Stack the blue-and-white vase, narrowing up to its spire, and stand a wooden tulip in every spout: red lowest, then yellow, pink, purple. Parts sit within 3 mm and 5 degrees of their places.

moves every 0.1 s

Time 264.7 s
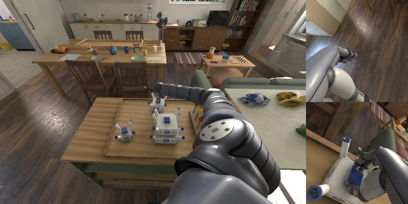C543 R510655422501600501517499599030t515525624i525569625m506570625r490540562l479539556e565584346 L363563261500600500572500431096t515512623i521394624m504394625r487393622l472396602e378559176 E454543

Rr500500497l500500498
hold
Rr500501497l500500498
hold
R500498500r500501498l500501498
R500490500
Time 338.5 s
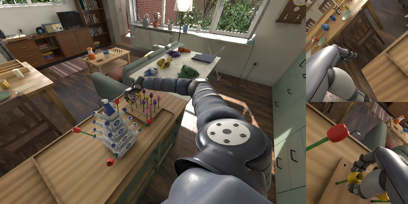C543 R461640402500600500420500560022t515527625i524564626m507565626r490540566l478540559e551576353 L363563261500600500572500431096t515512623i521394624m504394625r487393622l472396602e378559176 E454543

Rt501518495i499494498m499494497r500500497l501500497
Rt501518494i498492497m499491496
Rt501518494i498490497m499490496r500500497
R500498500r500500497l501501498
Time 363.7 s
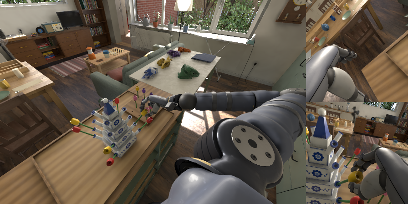C543 R490610350443582491439465571019t515529624i524563625m506564625r490543556l478542551e608562316 L363562261500600500572500431096t515512623i521394624m504394625r487393622l472396602e378558176 E454543

hold
Rt500513496
R501500500t500505499i499497500m500497499
Rt500499500i500501500m500501500
Rt500498500i500502500m500502500
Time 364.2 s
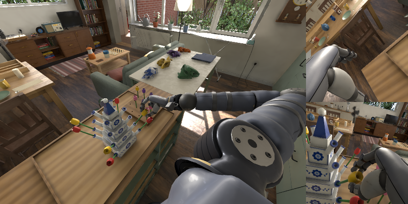C543 R490610350443582491439465571021t515528624i524564625m506564625r490543556l478542551e608561315 L363562261500600500572500431096t515512623i521394624m504394625r487393622l472396602e378558176 E454543

Rt500498500i500504500m500503500
Rt500497500i500504500m500504500
R501499500t500490500i500510500m500511500r500500503l501498502
R505492501i500510500m500510500r500499504l501498503
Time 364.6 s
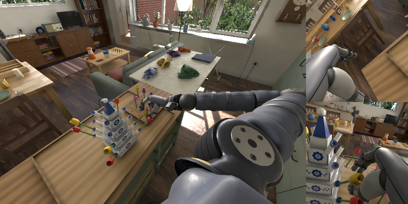C543 R491610350443582491439465571028t515525624i524568625m506568625r490543556l478542551e608561315 L363562261500600500572500431096t515512623i521394624m504394625r487393622l472396602e378558176 E454543

R510485502r500498507l501498506
R512483507500501500500l500499505
R510485515500501499500r500500504l500499503
R507489530500502497500r500500502l500500502
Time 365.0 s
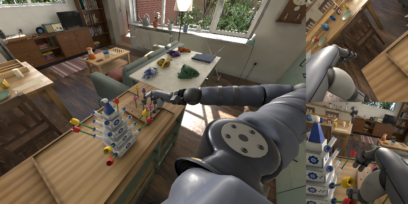C543 R495603354444582492439465571045t515517624i524577625m506577625r490541563l479539557e609553313 L363562261500600500572500431096t515512623i521394624m504394625r487393622l472396602e378558177 E454543

R504492543500502496500r500500502l500500502
R500495551500503495500e486492523
R496499554500504495500r500500502
R493502554500505494500
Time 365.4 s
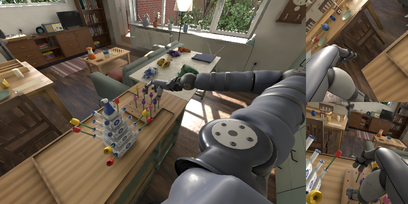C543 R495601374449586494440470574046t515517624i524577625m506577625r490541565l478539559e603549323 L363562261500600500572500431096t515512623i521394624m504394625r487393622l472396602e378558176 E454543

R491506553500505492500
R488508552500506491500
R485511552500507491500
R483514551500507490500
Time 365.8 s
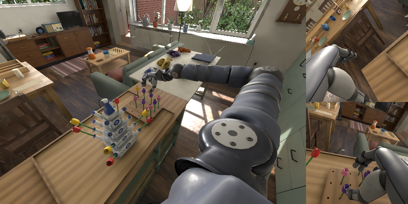C543 R490605396460591497443478579046t515517624i524577625m506577625r490541566l478539559e591555337 L363562261500600500572500431096t515512623i521394624m504394625r487393622l472396602e378558176 E454543

R482516550500508489500
R480517548500508488500
R478519547500509487500e447513528
R476521545500509487500e442510525
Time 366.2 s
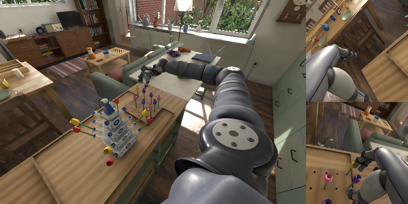C543 R483612415473596498448487584046t515517624i524577625m506577625r490541566l478539559e571561349 L363562261500600500572500431096t515512623i521394624m504394625r487393622l472396602e378558176 E454543

R475523544501509487500e437509521
R475525541501508487500
R476525538501508488500
R481522529501506490500
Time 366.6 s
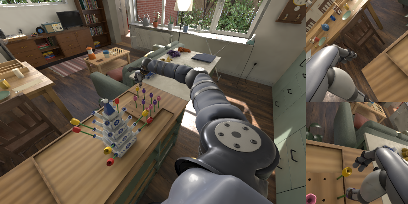C543 R473623433491600499456497590046t515517624i524577625m506577625r490541566l478539559e542566356 L363562261500600500572500431096t515512623i521394624m504394625r487393622l472396602e378558176 E454543

R486518519501505493500
R493511511501503496500
hold
hold
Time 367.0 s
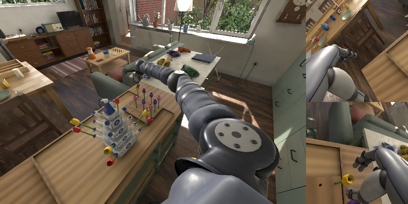C543 R469630440499600499461501592046t515517624i524577625m506577625r490541566l478539559e528569355 L363563261500600500572500431096t515512623i521394624m504394625r487393622l472396602e378558176 E454543

hold
hold
hold
R498511501501500499500t500505500i500495500m500495500
